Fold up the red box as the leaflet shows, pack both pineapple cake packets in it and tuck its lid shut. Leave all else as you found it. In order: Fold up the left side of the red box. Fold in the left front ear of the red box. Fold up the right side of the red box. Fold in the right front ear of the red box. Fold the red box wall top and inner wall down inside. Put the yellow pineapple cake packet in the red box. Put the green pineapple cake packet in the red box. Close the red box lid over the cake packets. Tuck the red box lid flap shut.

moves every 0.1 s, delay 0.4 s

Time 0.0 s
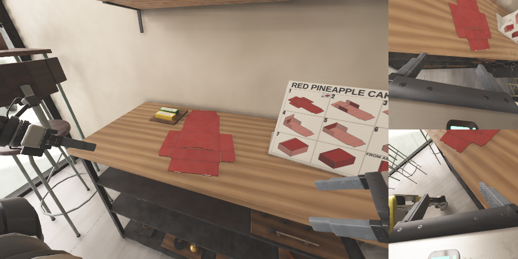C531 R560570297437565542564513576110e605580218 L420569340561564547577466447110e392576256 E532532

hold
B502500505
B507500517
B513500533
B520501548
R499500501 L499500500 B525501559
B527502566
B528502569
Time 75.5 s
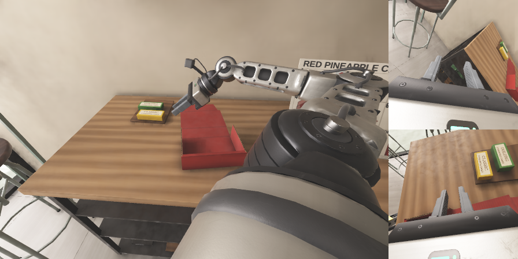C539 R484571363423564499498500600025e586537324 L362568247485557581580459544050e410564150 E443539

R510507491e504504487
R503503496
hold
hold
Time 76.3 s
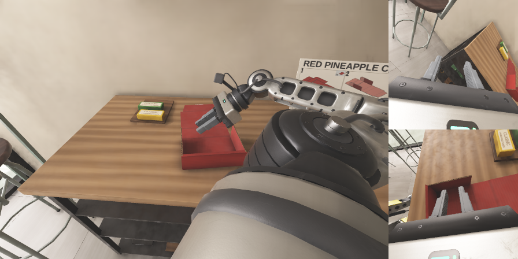C539 R502575346424564494492500600025e598541301 L362568247485557581580459544050e410564150 E443539

R465496540500505500500e474494544
R464496540500506500508e470495542
R463497540500506500500
R463500540501505500509
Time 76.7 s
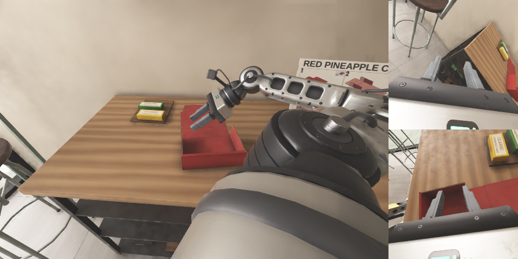C539 R496574353423564495494500600042e594540310 L362568247485557581580459544050e410564150 E443539

R463503539501505500500
R463505538500506500500
R464511535500505500500
R466517531501504500500
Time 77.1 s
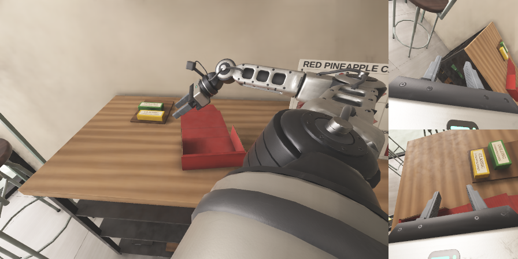C539 R482573368423564500500501600058e582537329 L362568247485557581580459544050e410564149 E443539

R474520522
R483518513
R492511507
hold
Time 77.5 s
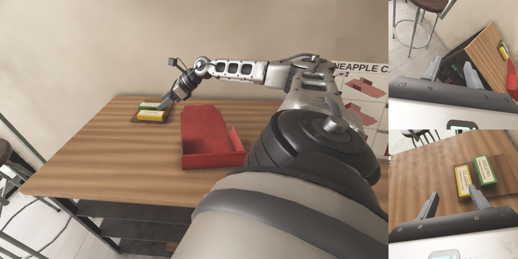C539 R464576386424564506508501600067e565533342 L362568247485557581580459544050e410564150 E443539

hold
hold
hold
R497504500
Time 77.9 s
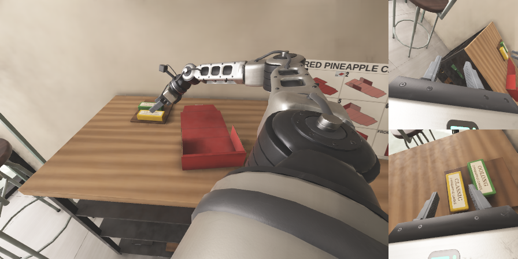C539 R456582392424565507510500600067e555532347 L362568247485557581580459544050e410564150 E443539

R493508500
R489513501
R487516502
R488520501
R490520501
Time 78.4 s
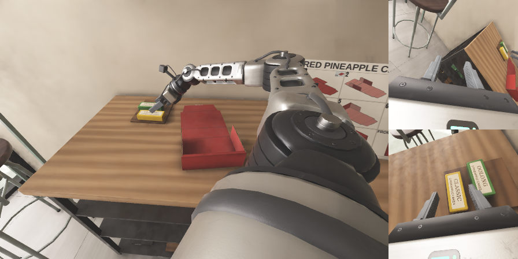C539 R456583393424564508510500599067e554532347 L362568247485557581580459544050e410564150 E443539

R492516501
R495511501
R498506500
hold
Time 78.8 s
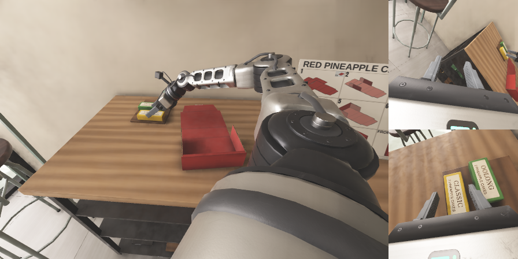C539 R450590393424565508510500599067e548534349 L362568247485557581580459544050e410564150 E443539

R500500500
R500500500500500500492
hold
R500500500500500500492
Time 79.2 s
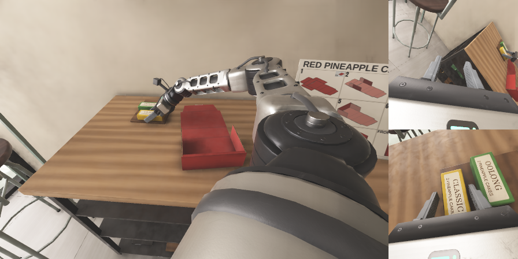C539 R448595394424565508510500599067e545535350 L362568247485557581580459544050e410564150 E443539

hold
R500500500500500500492
hold
R500500500500500500492
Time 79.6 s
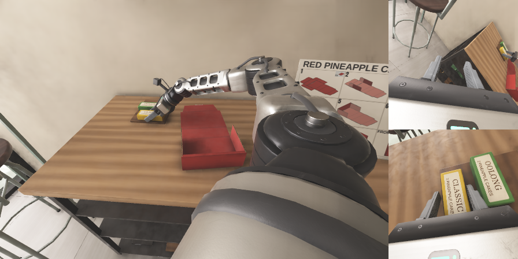C539 R448595394424564508510500599051e545535350 L362568247485557581580459544050e410564150 E443539

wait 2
R500495500
R501489499
R504479497
R508471493500498500500
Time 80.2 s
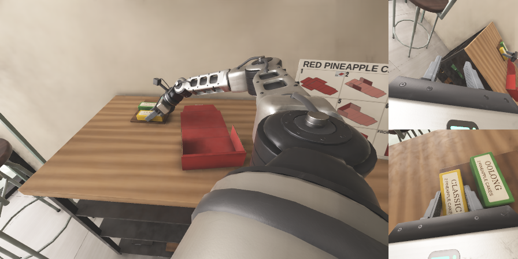C539 R448595394424564508510500599048e545535350 L362568247485557581580459544050e410564150 E443539

R517468484500497500500
R526470476499496500500
R533475471499496501500
R536481468500496500500
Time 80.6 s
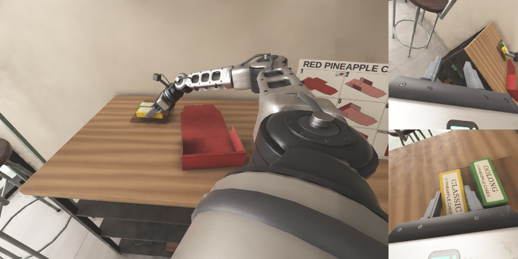C539 R449589393424565508510500600048e547534349 L362568247485557581580459544050e410564149 E443539

R538486466500496500500e542509473
R539489465499496500500e539513470
R539492465499495500500
R539494465500495500500
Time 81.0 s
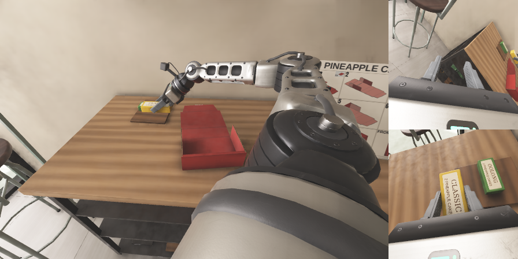C539 R459578384424564504505500600048e561532344 L362568247485557581580459544050e410564150 E443539

R540497465500495500500
R539499465499496500500e531512458
R539502465499496500500e527512456
R537505466499496500500e523511455
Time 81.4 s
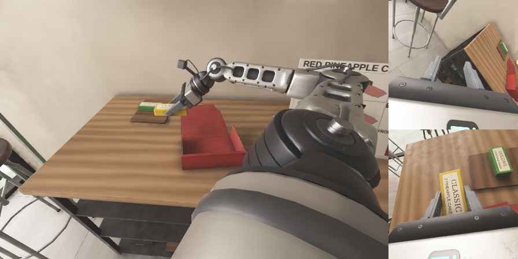C539 R478573368424565499499500600048e579536331 L362568247485557581580459544050e410564150 E443539

R530508473500496500500
R520509482
R510507491
hold
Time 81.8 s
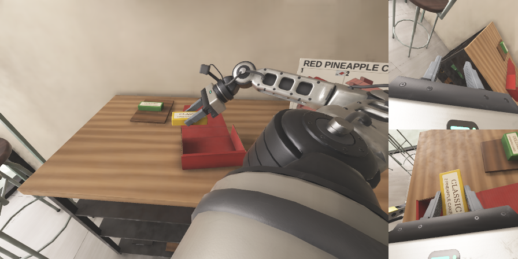C539 R495572353424564495494500600048e592541314 L362568247485557581580459544050e410564150 E443539

hold
hold
R501509500
R500519500
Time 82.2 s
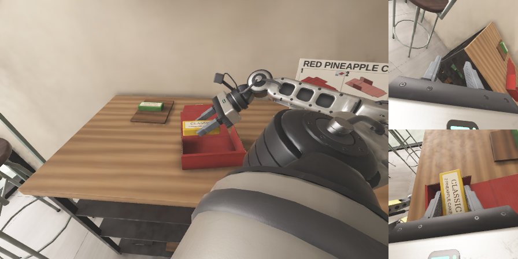C539 R502576346424564493491500600048e597543301 L362568247485557581580459544050e410564150 E443539

R500530500e499505500
R500537500e498508501
R501536500e497508502
R500528500500500500516e498506502
R500519500e498505502
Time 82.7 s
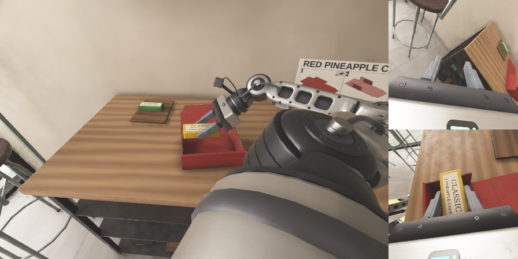C539 R502580346424564493491500600048e597543301 L362568247485557581580459544050e410564150 E443539

R500511500
hold
R501500500
R501494500
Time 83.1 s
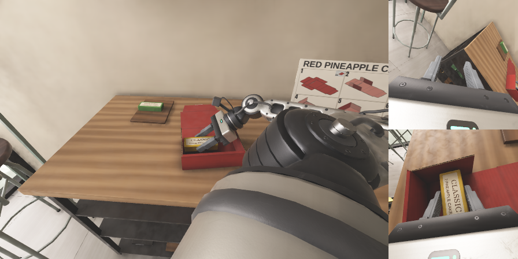C539 R502593346424564493491500600050e596547302 L362568247485557581580459544050e410564150 E443539

R500486501
R496474505500501500500
R492466510500502500503
R486465520500503500500
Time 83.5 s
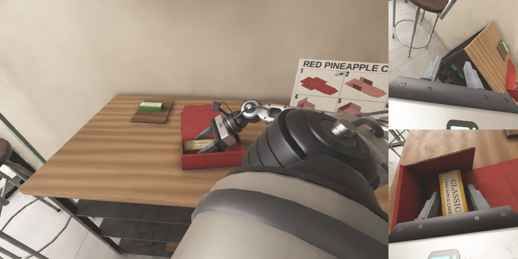C539 R502597346424564493491500600064e596548302 L362568247485557581580459544050e410564150 E443539

R479469530500503500500e487494532
R474476537499503500500e480495540
R471481541500503500500e476492542
R470486542500503500500e474489540
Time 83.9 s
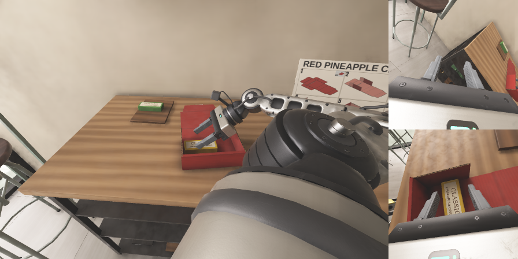C539 R501587349424564495493500600067e596545304 L362568247485557581580459544050e410564150 E443539

R470491543500504500500e471491537
R469494543501504500500
R469496544501504500500
R469500543500504500500
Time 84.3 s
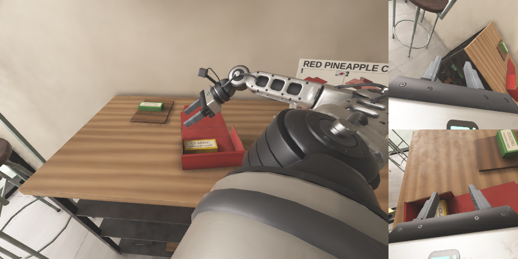C539 R490576363424565497497501600067e588541320 L362568247485557581580459544050e410564150 E443539

R469503543501504500500
R468505543501504500500
R468508542501504500500
R468514540
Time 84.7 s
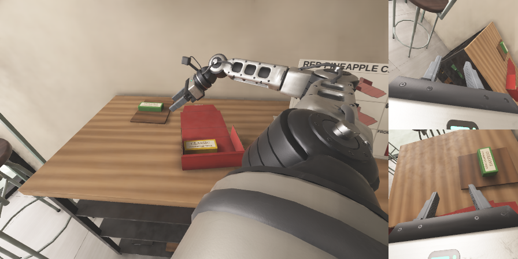C539 R477573382424565501502501600067e574536336 L362568247485557581580459544050e410564150 E443539

R470519536501502500500
R477520526
R485518516
R493511508
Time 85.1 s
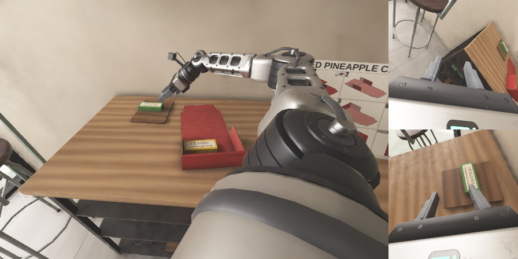C539 R462574400424564505507501600067e555530347 L362568247485557581580459544050e410564150 E443539

hold
hold
hold
hold
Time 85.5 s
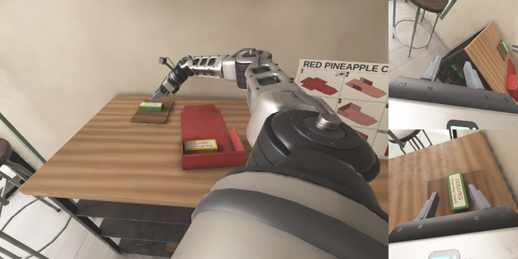C539 R452582411424564506508500600067e536532352 L362568247485557581580459544050e410564150 E443539

R497504501
R493508502
R489513501
R488517501
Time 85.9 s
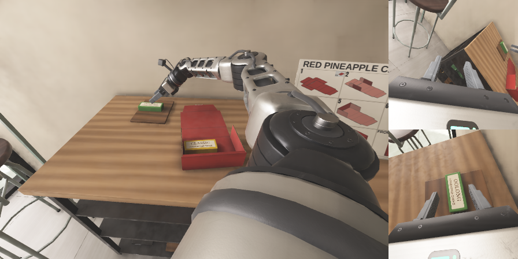C539 R451583412424564507509500600067e535533352 L362568247485557581580459544050e410564150 E443539

R488520501
R489520501
R492516501
R495512500
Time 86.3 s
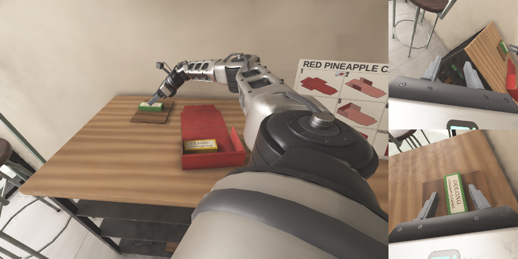C539 R449586413424564507509500600067e532534352 L362568247485557581580459544050e410564150 E443539

R498506500
hold
R500500500
R500500500500500500492
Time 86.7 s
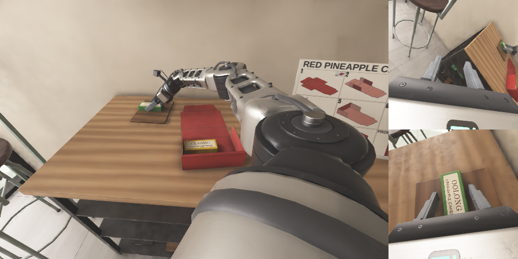C539 R444594413424564507509500600067e525539352 L362568247485557581580459544050e410564150 E443539

hold
R500500500500500500492
hold
R500500500500500500492
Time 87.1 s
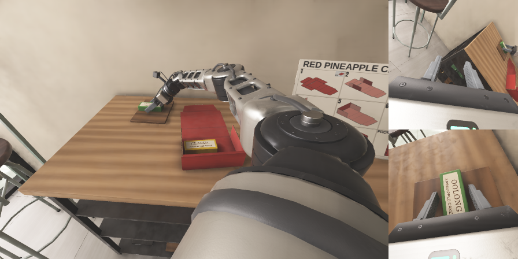C539 R443595413424564507509500600065e524540352 L362568247485557581580459544050e410564150 E443539

hold
R500500500500500500492
hold
hold
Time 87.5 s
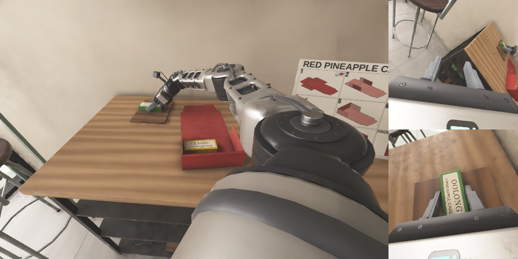C539 R443595413424564507509500600051e524540352 L362568247485557581580459544050e410564150 E443539

R500497500
R500492500
R502482498
R506475495500499500500
R514470488500498500500e528479500 Le500501500
R522470481499497500500
R529474475499497500500
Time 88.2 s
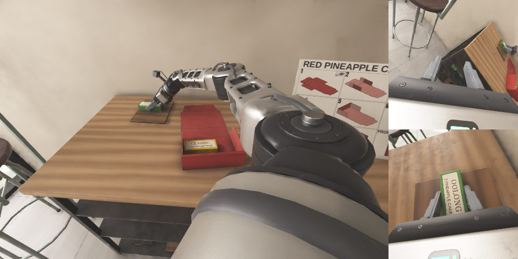C539 R443594413424564507509500600048e524539352 L362568247485557581580459544050e410564149 E443539

R533480472500496500500
R535485469500496500500
R536487468499496500500
R537490468499496500500
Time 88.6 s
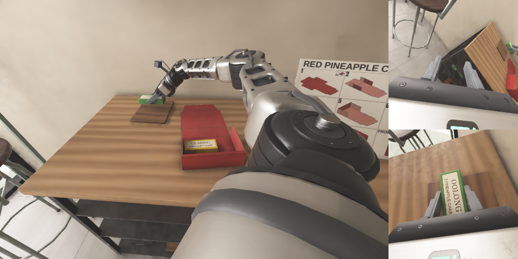C539 R449582408424565505507500600048e537531352 L362568247485557581580459544050e410564150 E443539

R537492468500497500500
R537494468500497500500
R537496468500496500500e536515472
R538498468499496500500e533517470
